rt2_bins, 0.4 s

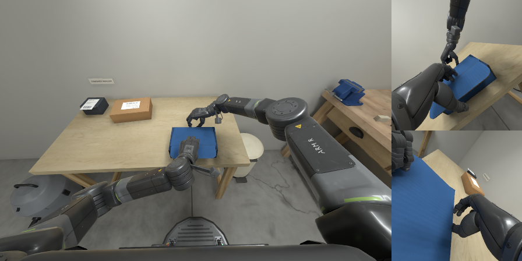R 596 -2 934, 5 23 -97, 17 96 24, 26, tips 13 26 124, 23 67 125, 6 67 125, -10 40 66, -21 39 60. L 396 -3 968, 36 -6 -93, -92 16 -37, 75, tips 15 1 125, 21 -95 125, 4 -83 123, -12 -95 122, -27 -94 107. Base. Head -1 48. Camera 70 -1 1480, 67 -1 -74, -2 -100 0

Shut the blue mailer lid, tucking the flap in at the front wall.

0 128 128 127 128 128 128 186 129 128 128 128 128 128 128 128 128 128 128 128 128 128 128 142 126 132 126 118 127 29 128 128 128 128 128 128 130 121 128 128 128 128 128 128 128 128 128 128 128 128
